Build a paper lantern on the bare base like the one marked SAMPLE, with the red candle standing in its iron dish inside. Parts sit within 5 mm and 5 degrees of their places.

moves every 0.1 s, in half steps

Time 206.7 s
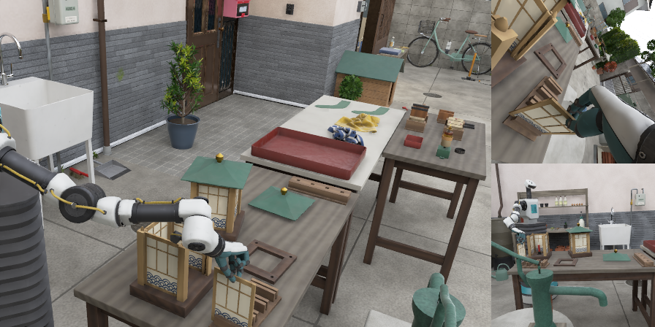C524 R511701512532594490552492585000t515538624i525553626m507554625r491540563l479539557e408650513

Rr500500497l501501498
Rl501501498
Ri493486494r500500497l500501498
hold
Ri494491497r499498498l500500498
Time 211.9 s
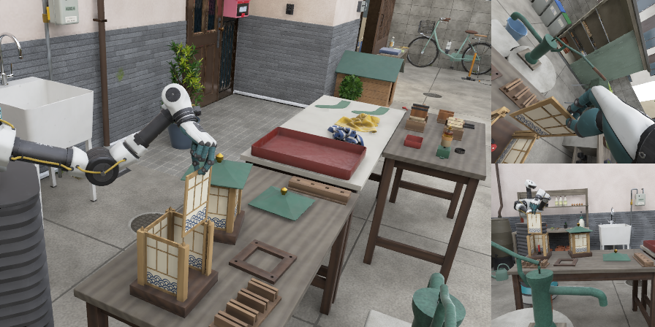C524 R482639551493594467590492457000t515539624i525554627m505554625r490538559l479540553e406647563

hold
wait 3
R496504500500498498500
R496512498502496496500
R498516498504496496500
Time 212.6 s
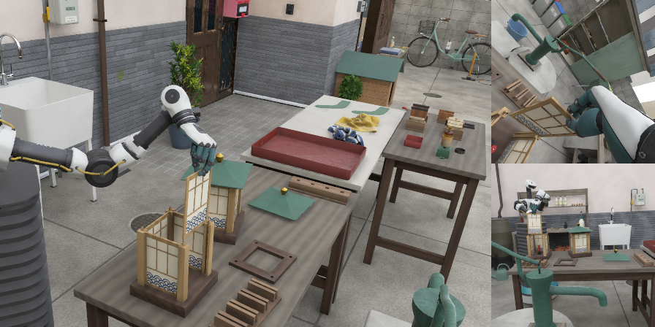C524 R482640551494594467590491458000t515539624i525554627m505554625r490538559l479540553e405649563

R498514498504498496500
R498508500
hold
hold
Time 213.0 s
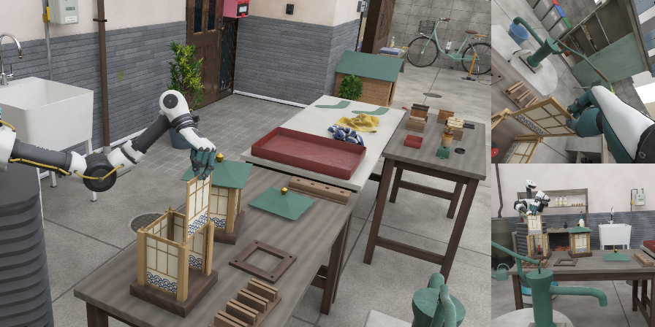C524 R482643551496595469590490458000t515539624i525554627m505554625r490538559l479540553e404651562

hold
R496498502
R496500502
R496504502
R496504502
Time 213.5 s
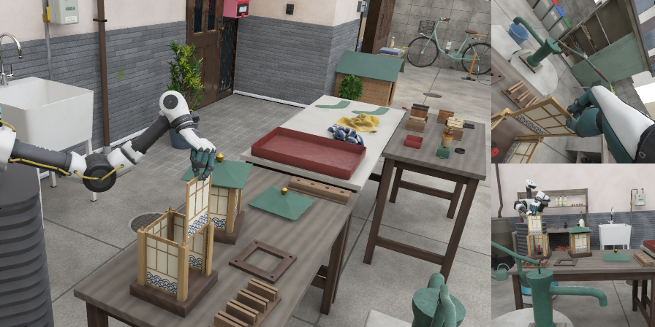C524 R482644551496595469590490458000t515539624i525554627m505554625r490538559l479540553e404652562

R496504502
R498504502
R498506500
R496506500
